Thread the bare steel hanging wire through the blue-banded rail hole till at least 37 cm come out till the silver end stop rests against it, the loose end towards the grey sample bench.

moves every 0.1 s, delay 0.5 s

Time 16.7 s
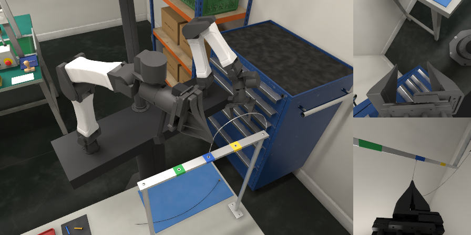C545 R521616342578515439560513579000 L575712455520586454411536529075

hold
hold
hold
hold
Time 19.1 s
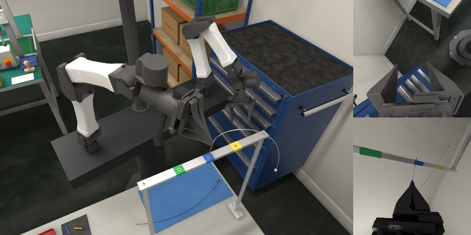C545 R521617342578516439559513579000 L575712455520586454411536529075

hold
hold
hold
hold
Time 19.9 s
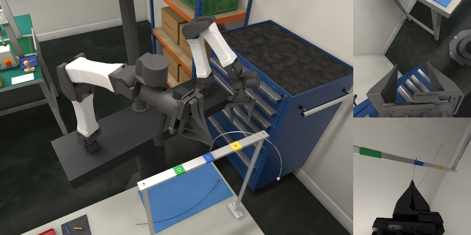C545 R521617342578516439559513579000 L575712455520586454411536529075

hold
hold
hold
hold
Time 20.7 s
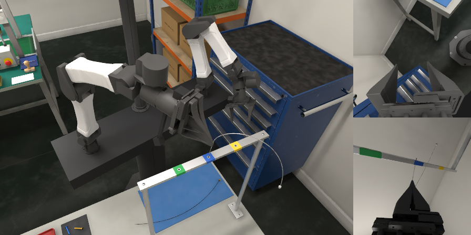C545 R521617342578516439559513579000 L575712455520586454411536529075

R499513500502500503500
R498518501503500505500
R497522501504500506500
R497524501505500507500
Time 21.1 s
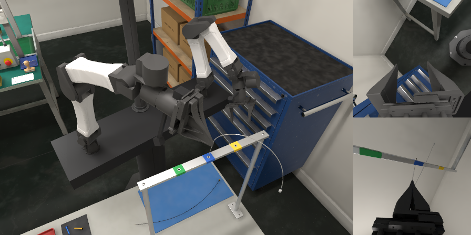C545 R521617342578516439559513579000 L575712455520586454411536529075

R496525501505500507500
R497526501505500507500
R497527501505500507500
R496528501505500507500
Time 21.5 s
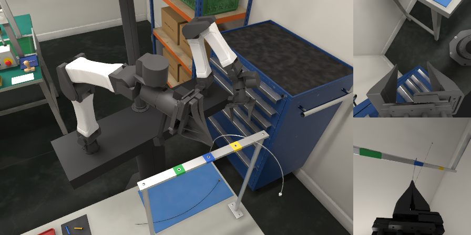C545 R522618342578516439559513579000 L575712455520586454411536529075

R496527501505500507500
R496526502505500507500
hold
hold
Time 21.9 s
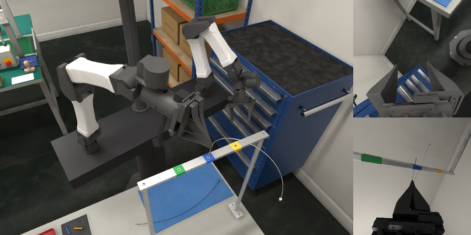C545 R521620342577519440559513580000 L575712455520586454411536529075

R497516501
hold
hold
hold
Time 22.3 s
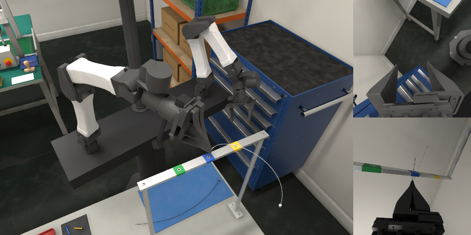C545 R521624343577523440559513580000 L575712455520586454411536529075

hold
hold
hold
hold
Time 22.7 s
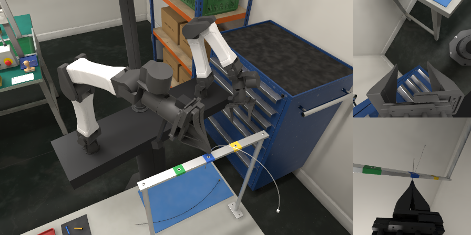C545 R521625343576524440558513580000 L575712455520586454411536529075

hold
hold
hold
hold
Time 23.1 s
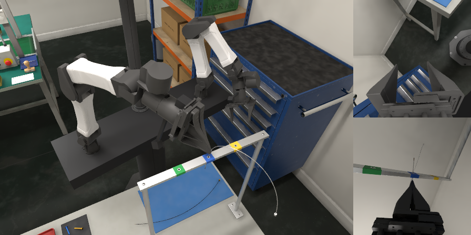C545 R521625343576524440558513580000 L575712455520586454411536529075

hold
hold
hold
hold
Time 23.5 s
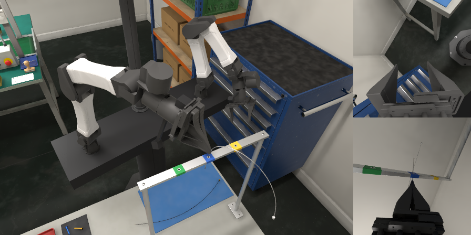C545 R521625343576524440558513580000 L575712455520586454411536529075

hold
hold
hold
hold
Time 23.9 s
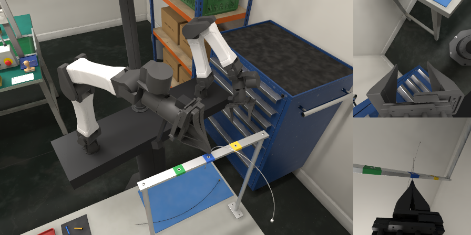C545 R521625343576524440558513580000 L575712455520586454411536529075

hold
hold
hold
hold
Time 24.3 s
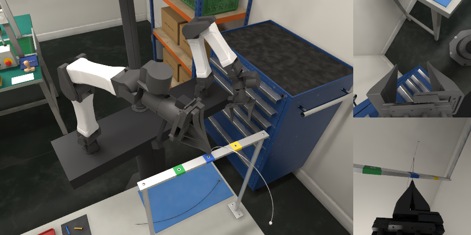C545 R521625343576524440558513580000 L575712455520586454411536529075

hold
hold
hold
hold
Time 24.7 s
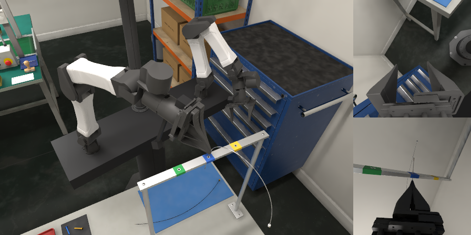C545 R521625343576524440558513580000 L575712455520586454411536529075

hold
hold
hold
hold
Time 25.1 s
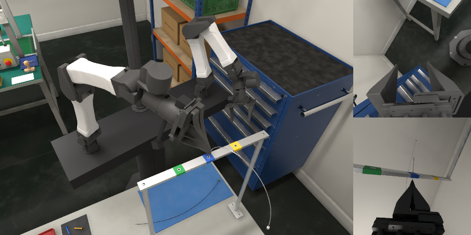C545 R521625343576524440558513580000 L575712455520586454411536529075

hold
hold
hold
hold
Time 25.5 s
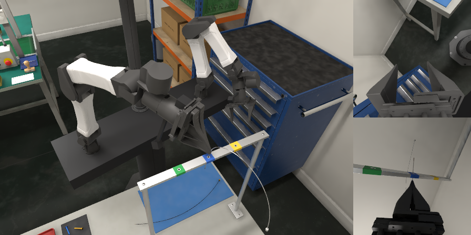C545 R521625343576524440558513580000 L575712455520586454411536529075

hold
hold
hold
hold
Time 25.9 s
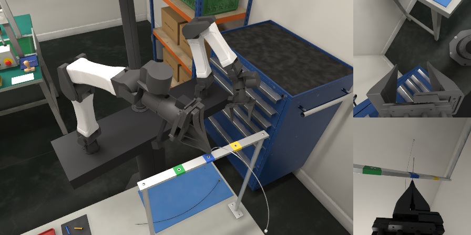C545 R521625343576524440558513580000 L575712455520586454411536529075

hold
hold
hold
hold
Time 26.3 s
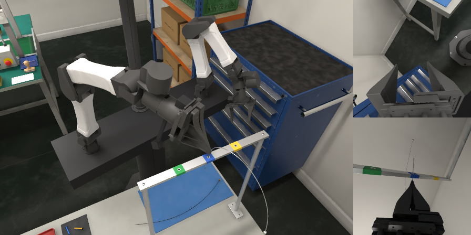C545 R521625343576524440558513580000 L575712455520586454411536529075

hold
hold
hold
hold
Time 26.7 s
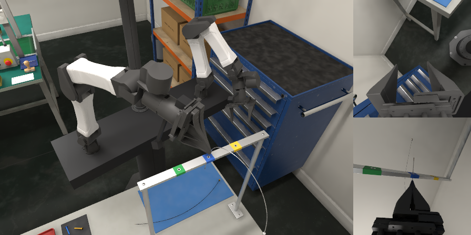C545 R521625343576524440558513580000 L575712455520586454411536529075

hold
hold
hold
hold
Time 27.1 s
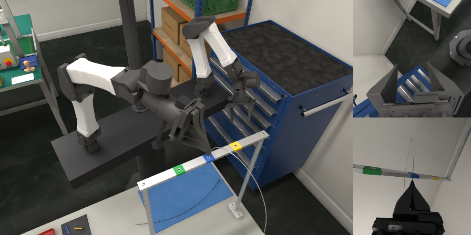C545 R521625343576524440558513580000 L575712455520586454411536529075

hold
hold
hold
hold
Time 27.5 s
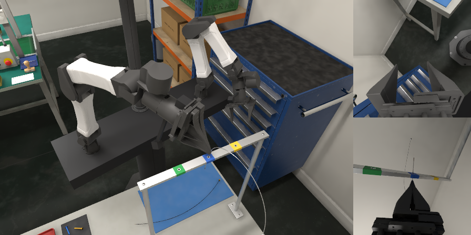C545 R521625343576524440558513580000 L575712455520586454411536529075

hold
hold
hold
hold
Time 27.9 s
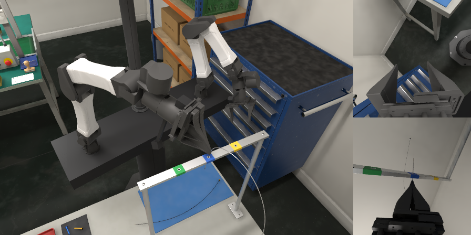C545 R521625343576524440558513580000 L575712455520586454411536529075

hold
hold
hold
hold
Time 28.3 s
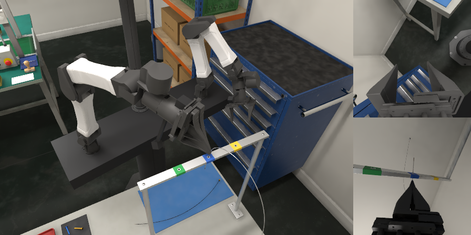C545 R521625343576524440558513580000 L575712455520586454411536529075

hold
hold
hold
hold
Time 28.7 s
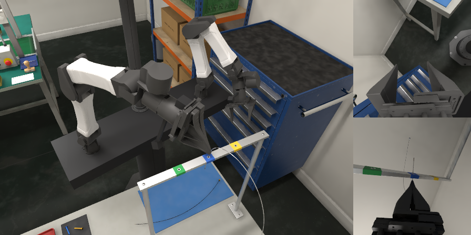C545 R521625343576524440558513580000 L575712455520586454411536529075

R497514501503500504522
hold
hold
hold
R496513503502501502500
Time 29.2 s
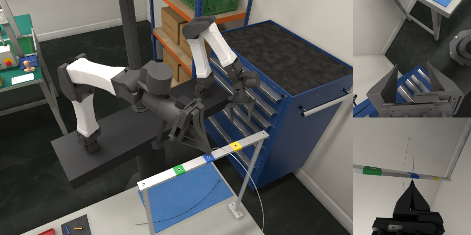C545 R521625343576524440558513580000 L575712455520586454411536529075

R492513508500502499500
R487513513497503493503
R482513517493506487500
R479517520492507483504
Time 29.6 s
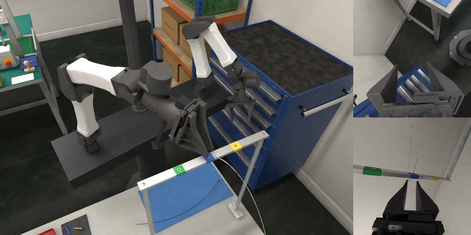C545 R521625343576524440558513580022 L575712455520586454411536529075

R482523518491508481500
R487527511491509478500
R493522501489510474500
R497505495486511469503
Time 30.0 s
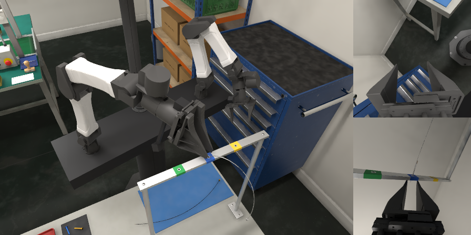C545 R519627344577517438560513579025 L575712455520586454411536529075

R499485493485510466500
R502474492485508468500
R502477493489506475500
hold
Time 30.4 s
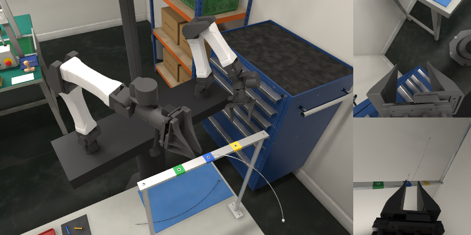C545 R515640350576507435564511576027 L575712455520586454411536529075

hold
hold
hold
hold
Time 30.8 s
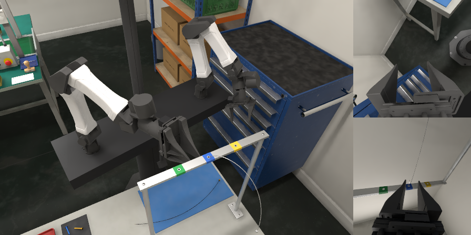C545 R515643348570484430571504570030 L575712455520586454411536529075

hold
hold
hold
hold
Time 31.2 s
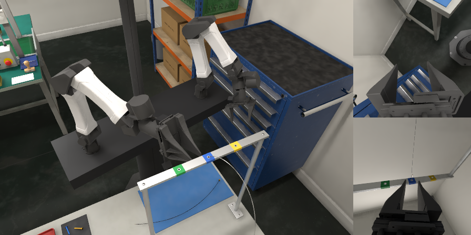C545 R515637348566473430572500569030 L575712455520586454411536529075

hold
hold
hold
hold
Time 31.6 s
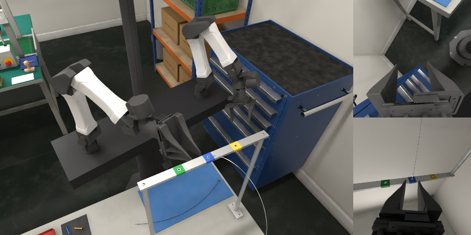C545 R515637348566472430572500569030 L575712455520586454411536529075

hold
hold
hold
hold
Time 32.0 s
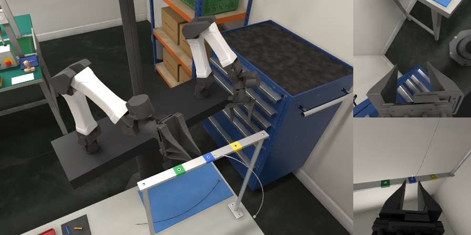C545 R515637348566472430572500569030 L575712455520586454411536529075

hold
hold
hold
hold
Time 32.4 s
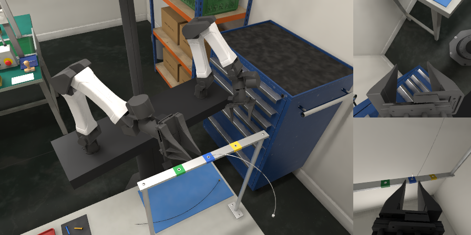C545 R515637348566472430572500569030 L575712455520586454411536529075

hold
hold
hold
hold
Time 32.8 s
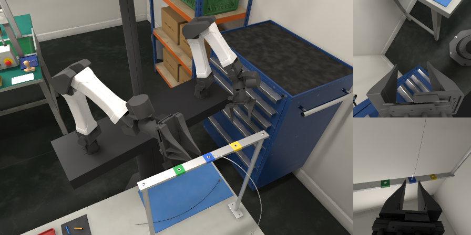C545 R515637348566472430572500569030 L575712455520586454411536529075

hold
hold
hold
hold
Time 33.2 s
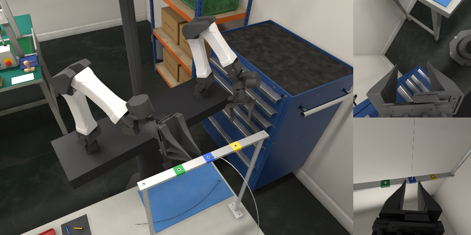C545 R515637348566472430572500569030 L575712455520586454411536529075

hold
hold
hold
hold
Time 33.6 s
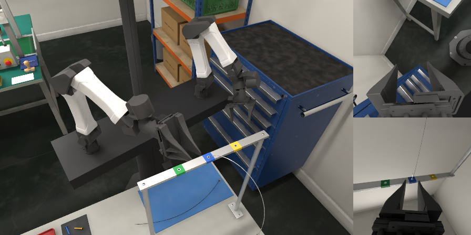C545 R515637348566472430572500569030 L575712455520586454411536529075

hold
hold
hold
hold
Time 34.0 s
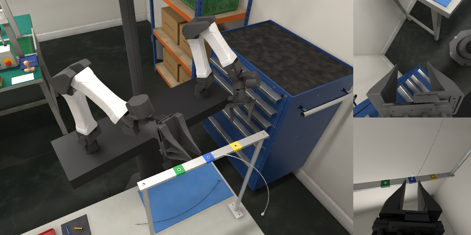C545 R515637348566472430572500569030 L575712455520586454411536529075

hold
hold
hold
hold
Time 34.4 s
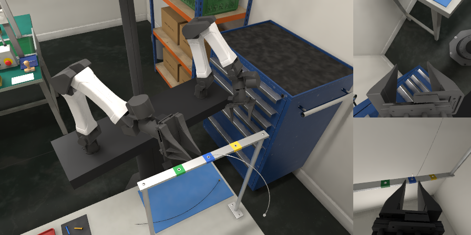C545 R515637348566472430572500569030 L575712455520586454411536529075

hold
hold
hold
hold
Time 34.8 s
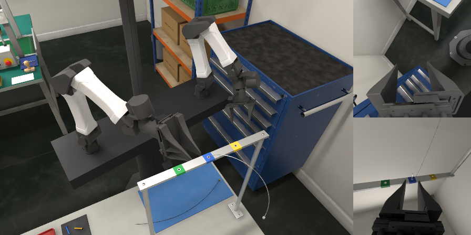C545 R515637348566472430572500569030 L575712455520586454411536529075

hold
hold
hold
hold
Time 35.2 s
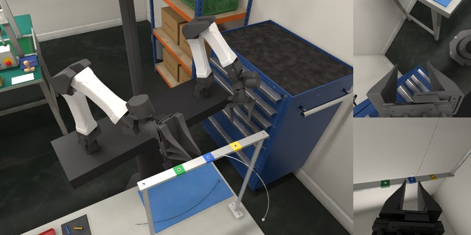C545 R515637348566472430572500569030 L575712455520586454411536529075

hold
hold
hold
hold
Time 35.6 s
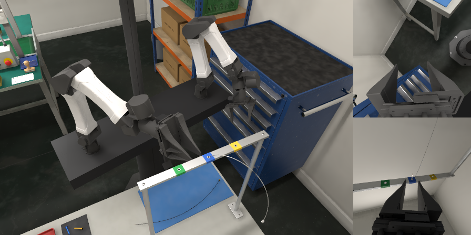C545 R515637348566472430572500569030 L575712455520586454411536529075

hold
hold
hold
hold
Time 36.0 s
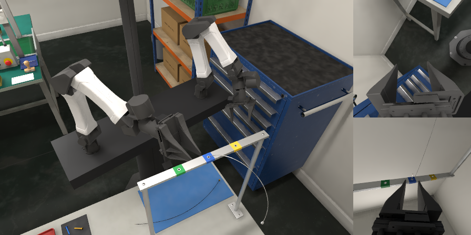C545 R515637348566472430572500569030 L575712455520586454411536529075

hold
hold
hold
hold
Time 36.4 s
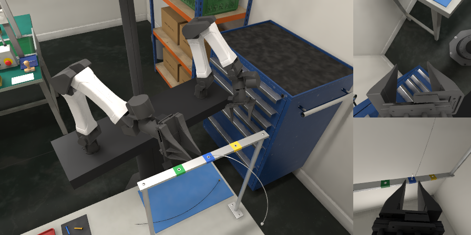C545 R515637348566472430572500569030 L575712455520586454411536529075

hold
hold
hold
hold
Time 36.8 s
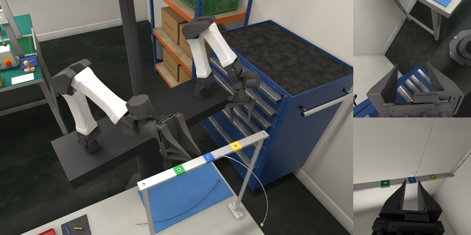C545 R515637348566472430572500569030 L575712455520586454411536529075

hold
hold
hold
hold
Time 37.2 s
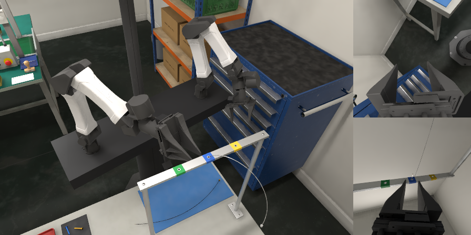C545 R515637348566472430572500569030 L575712455520586454411536529075

R505507495502501500500
R510506491503500500500
R516504484504499500500
R521499480504498499500
R521494479
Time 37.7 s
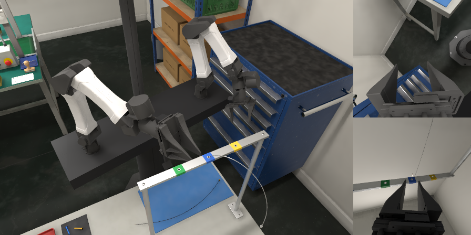C545 R515637348566472430572500569030 L575712455520586454411536529075

R519494481503497499500
R518498485
R517502488
R514505492503497502500
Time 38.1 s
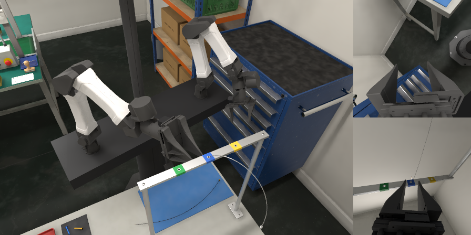C545 R518638345566474430573499569030 L575712455520586454411536529075

R511506495503497502470
hold
hold
hold
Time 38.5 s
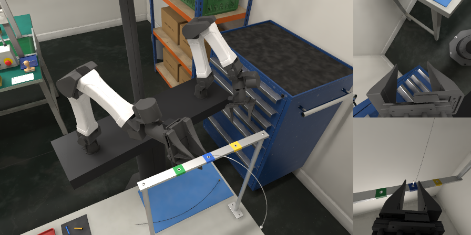C545 R521635340566472430572497569030 L575712455520586454411536529075

hold
hold
hold
hold
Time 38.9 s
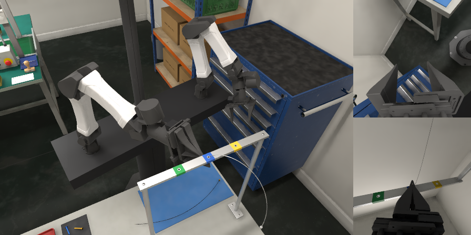C545 R522635340566473430572497570000 L575712455520586454411536529075

hold
hold
R506511497
R506520497
